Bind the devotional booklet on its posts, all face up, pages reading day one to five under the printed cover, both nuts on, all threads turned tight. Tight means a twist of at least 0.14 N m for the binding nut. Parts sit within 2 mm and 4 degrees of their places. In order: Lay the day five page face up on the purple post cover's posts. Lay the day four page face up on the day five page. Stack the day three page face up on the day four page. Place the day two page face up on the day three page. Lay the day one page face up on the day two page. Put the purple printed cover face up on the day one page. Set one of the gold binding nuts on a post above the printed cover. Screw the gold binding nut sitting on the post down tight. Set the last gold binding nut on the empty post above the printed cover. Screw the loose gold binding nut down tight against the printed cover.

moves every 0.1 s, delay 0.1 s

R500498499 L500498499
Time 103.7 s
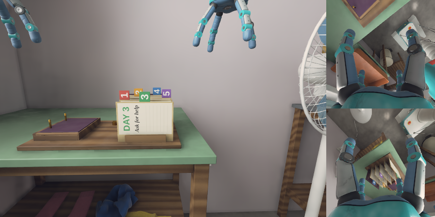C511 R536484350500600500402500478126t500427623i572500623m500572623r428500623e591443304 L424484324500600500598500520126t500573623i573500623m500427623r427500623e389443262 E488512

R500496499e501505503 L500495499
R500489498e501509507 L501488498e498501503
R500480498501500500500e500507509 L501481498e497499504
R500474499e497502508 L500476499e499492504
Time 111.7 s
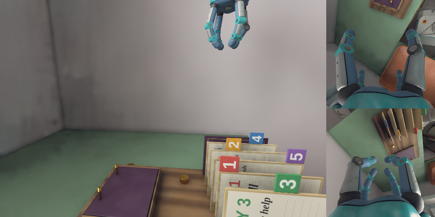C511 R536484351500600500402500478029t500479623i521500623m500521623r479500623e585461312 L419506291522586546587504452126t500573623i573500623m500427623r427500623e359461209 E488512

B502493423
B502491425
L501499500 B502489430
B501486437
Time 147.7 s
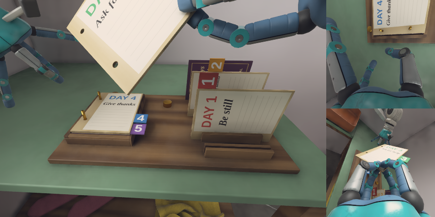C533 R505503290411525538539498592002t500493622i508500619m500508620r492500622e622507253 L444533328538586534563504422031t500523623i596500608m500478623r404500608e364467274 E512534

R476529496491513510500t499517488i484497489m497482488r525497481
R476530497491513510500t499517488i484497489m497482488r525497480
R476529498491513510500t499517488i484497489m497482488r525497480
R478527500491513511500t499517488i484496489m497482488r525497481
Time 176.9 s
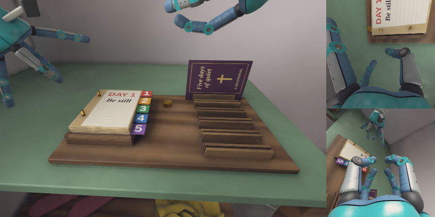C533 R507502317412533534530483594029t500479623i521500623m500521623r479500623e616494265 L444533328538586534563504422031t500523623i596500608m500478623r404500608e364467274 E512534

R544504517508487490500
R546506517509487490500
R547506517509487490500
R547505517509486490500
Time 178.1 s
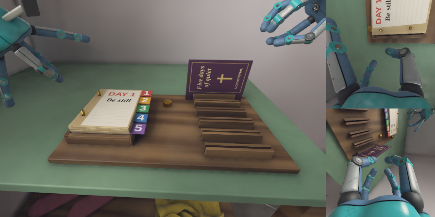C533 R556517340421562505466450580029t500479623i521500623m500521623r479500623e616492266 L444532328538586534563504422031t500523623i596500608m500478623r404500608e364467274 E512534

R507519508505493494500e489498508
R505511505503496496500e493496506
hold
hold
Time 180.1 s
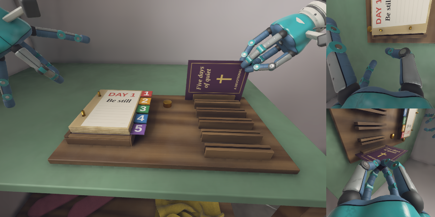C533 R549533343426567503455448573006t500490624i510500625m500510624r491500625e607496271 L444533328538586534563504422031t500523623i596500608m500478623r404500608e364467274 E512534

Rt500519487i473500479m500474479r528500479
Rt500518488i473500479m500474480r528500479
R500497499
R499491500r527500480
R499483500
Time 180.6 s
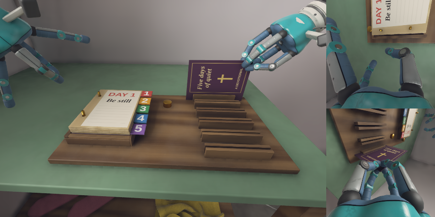C533 R549533343426567503455448573002t500492622i508500623m500507622r493500623e607496271 L444533328538586534563504422031t500523623i596500608m500478623r404500608e364467274 E512534

R498471499499500501500
R497461499499501502500
R496452499499502502500
R494447499498503502500e504474504
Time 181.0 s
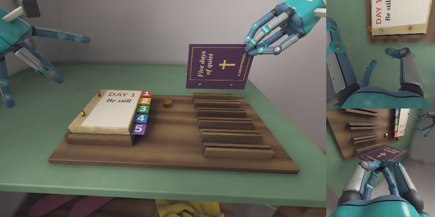C533 R549522344425566503456448573002t500492622i508500623m500507622r493500623e608492272 L444533328538586534563504422031t500523623i596500608m500478623r404500608e364467274 E512534

R492447498497503503500
R490453495497504504500
R485465489495506506500
R481477483493509508500
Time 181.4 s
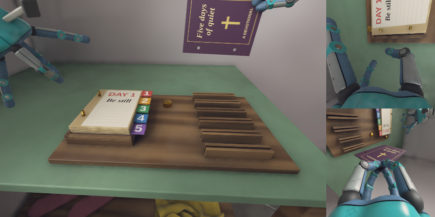C533 R545500343423563504462449577002t500492622i508500623m500507622r493500623e610482273 L444533328538586534563504422031t500523623i596500608m500478623r404500608e364467274 E512534

R477488478492511509500
R475494474491512510500
R474496473490513511500e517512484
R474496473490513512500e515510485
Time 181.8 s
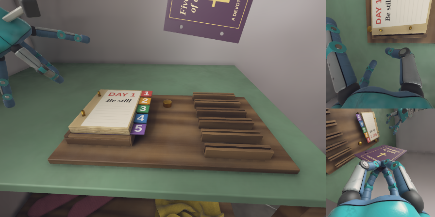C533 R536494334417554510481455588002t500492622i507500623m500507622r493500623e616485269 L444533328538586534563504422031t500523623i596500608m500478623r404500608e364467274 E512534

R473497473490512512500e513508486
R473497473490512511500e511505488
R474498473490513511500
R474501474490513511500
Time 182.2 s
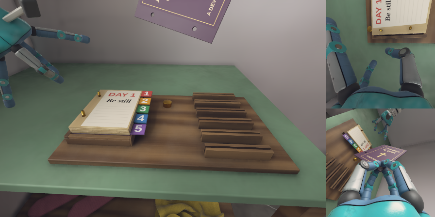C533 R524493323411542519506468595002t500492622i507500623m500507622r493500623e621488263 L444533328538586534563504422031t500523623i596500608m500478623r404500608e364467274 E512534

R474507475490513511500
R475514477491513511500
R476520478491511510500e496521498
R477523479491510510500e486553495
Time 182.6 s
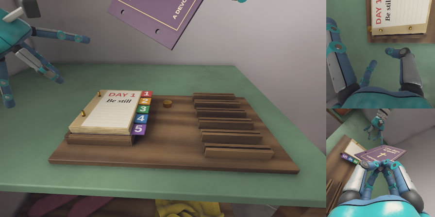C533 R514495314410533530525483595002t500492622i507500623m500507622r493500623e624487260 L444533328538586534563504422031t500523623i596500608m500478623r404500608e364467274 E512534

R477526481491511510500e475574488
R477528481491512510500
R476529480491513511500
R475529479491513511500
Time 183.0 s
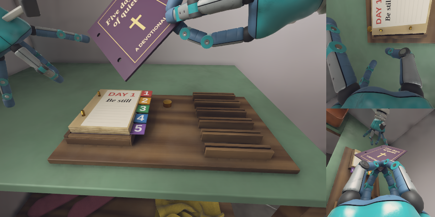C533 R504505305412524540541501591002t500492622i507500623m500507622r493500623e614515255 L444532328538586534563504422031t500523623i596500608m500478623r404500608e364467274 E512534

R475529480491513511500
R475529483490513511500
R478526490490513510500t500516489i473500478m499474480r526500480
R482523499491513510500
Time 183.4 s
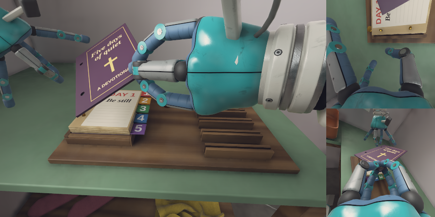C533 R493520296418516556558525578002t500492622i507500623m500507622r493500623e593543236 L444533328538586534563504422031t500523623i596500608m500478623r404500608e364467274 E512534

R485521509491513511500e458519466
R487519516491513511500e459512474
R488517518491512510500e459507477
R490517517491511509500
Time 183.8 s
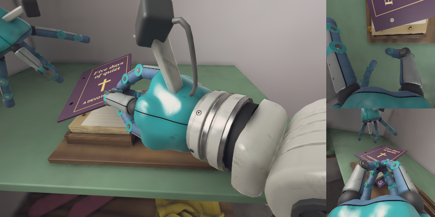C533 R486529300428513569566545560002t500492622i507500623m500507622r493500623e574552220 L444532328538586534563504422031t500523623i596500608m500478623r404500608e364467274 E512534

R493516513493509507500
R495514508496506505500
R497509505498503503500
hold
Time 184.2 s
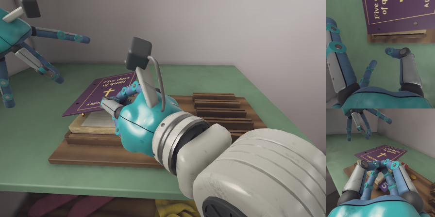C533 R483536306436513576567558547002t500492622i507500623m500507622r493500623e561554213 L444533328538586534563504422031t500523623i596500608m500478623r404500608e364467275 E512534

hold
R500499499500501500500
R501500499m499474480
R501501499500502499500t500516490m499474480
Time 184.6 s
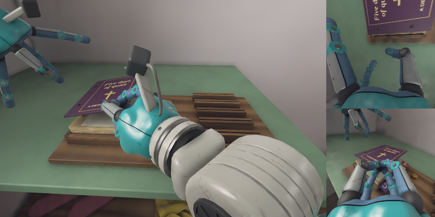C533 R482538307437513577567559545002t500492622i507500623m500507622r493500623e559554212 L444533328538586534563504422031t500523623i596500608m500478623r404500608e364467274 E512534

R501502499500502498500m499474480
R500503499m499474480
R499503499500500498500m499474480
R499502499m499474480
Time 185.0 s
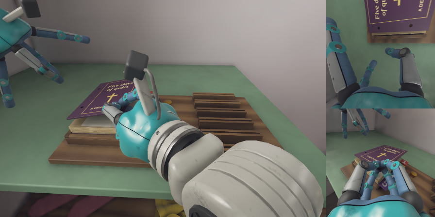C533 R483540306440514578569558543002t500492622i507500623m500507622r493500623e558554210 L444533328538586534563504422031t500523623i596500608m500478623r404500608e364467275 E512534

R499501500m499474480
R500502500500500499500m499474480
R500502500m499474480
R499503499500500499500m499474480
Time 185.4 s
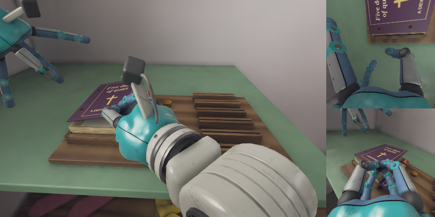C533 R483541306440515578570557543002t500492622i507500623m500507622r493500623e558554210 L444533328538586534563504422031t500523623i596500608m500478623r404500608e364467275 E512534

Rm498474480
Rm498474480r526500481
Rm498474480
Rm498474480
Rt500512492i478500484m499480486r520500486 L500499500500499500500
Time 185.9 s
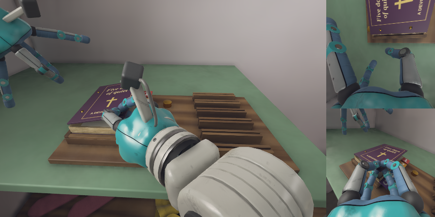C533 R482542306440516578571557543002t500492622i507500623m500508622r493500623e558554210 L444533328538586534563504422031t500523623i596500608m500478623r404500608e364467274 E512534

Rt500504498i492500496m499493496r507500496 L501498500498497501500
R500498500t500499500i501500500m500501500r499500500 L502497501496495502500
R500497500t500498500i502500500m500502500r498500500 L504496503494494503500
R500497499t500497500i503500500m500503500r497500500 L504496503492492503500
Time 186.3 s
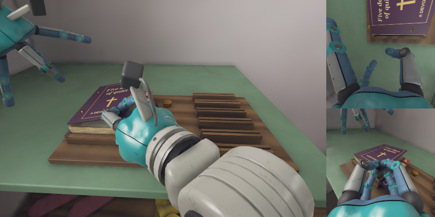C533 R482542306440516578571557543004t500491623i509500623m500509623r492500623e558554210 L444532329535588533566502425031t500523623i596500608m500478623r404500608e365467276 E512534

R501498495t500496499i504500499m500504499r497500499 L505496503492492504500
R504498490t500493500i507500500m500506500r493500500 L505496504492492504500
R510496486500499500500t500495500 L505496503492491504500e512500515
R515493483t500497501 L504496504492491504500e512498514
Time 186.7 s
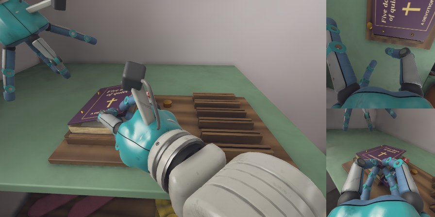C533 R484541304440516578571556543016t500485622i514500623m500514622r486500623e558554208 L446531330526593525575497434031t500523623i596500608m500478623r404500608e369469282 E512534

R523488479500498500500i501500500r498500500e529503490 L505496504493491504500
R531484477500496500500e539504493 L506497504492491504500
R537481478500495501500e547500495 L508499506491491504500
R542480481500494502500 L510500509490490504500
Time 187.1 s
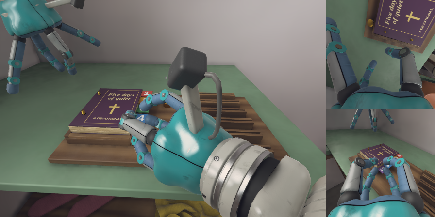C533 R495536295436516575569557546020t500483623i517500623m500516623r483500623e570554204 L449530332517597516584494446031t500523623i596500608m500478623r404500608e375469289 E512534

R546485488500494501500 L513502511489488505500
R549490495500494501500 L516504513489487506500
R552493500500493501500 L517506514488487506500
R553495503500493502500e579455511 L517506514488487506500
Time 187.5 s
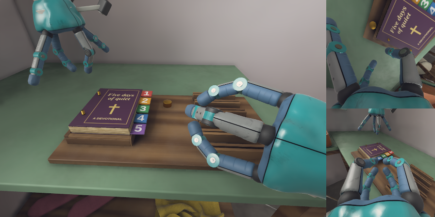C533 R515531290429515569563558552020t500483623i517500623m500516623r483500623e596549204 L454532337508600501593493463031t500523623i596500608m500478623r404500608e386472298 E512534

R553496504499494502500e577441511 L517506514488486506500
R552496504499494501500 L517506514489487505500
R546496504500495501500 L516510514489488505500
R537497503500496501500 L515513514490488505500
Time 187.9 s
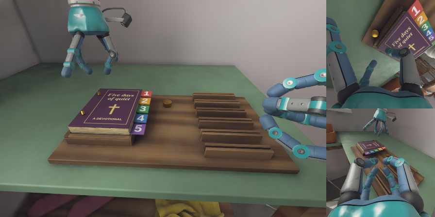C533 R535529292423514562557559557020t500483623i517500623m500516623r483500623e629524209 L461535342502599486598495481031t500523623i596500608m500478623r404500608e401475307 E512534

R522498502 L513515511492491504500
R508498500 L510515508495494503500
L505509504497496502500
hold
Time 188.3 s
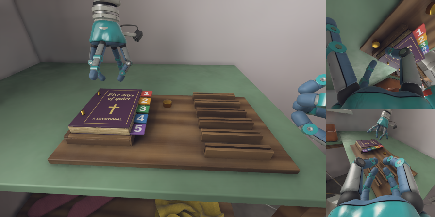C533 R545529292421513559554560559020t500483623i517500623m500516623r483500623e640505214 L467542347499596472600500496031t500523623i596500608m500478623r404500608e416480311 E512534

hold
hold
L500503501501500499500
L499508502
